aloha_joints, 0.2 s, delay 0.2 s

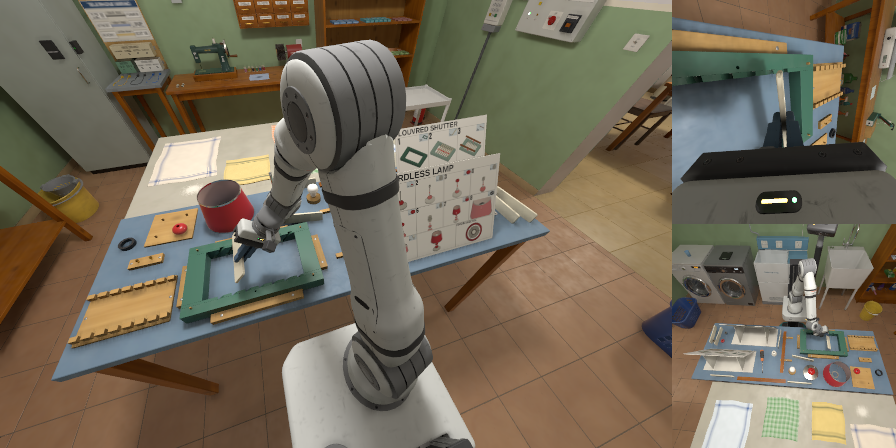R joints -18 18 130 69 46 -40, 415 273 112, -6 69 -72, 1 72 69, 6. Torso joints 487. Base. Camera -2 125 656, 63 -21 -75, -32 -95 0
[-0.310, 0.313, 2.267, 1.211, 0.811, -0.695, 0.05, 0.487, 0.000, 0.000, 0.000]

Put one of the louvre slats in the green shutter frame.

[-0.386, 0.408, 2.258, 1.369, 0.765, -0.811, 0.00, 0.487, 0.000, 0.000, 0.000]
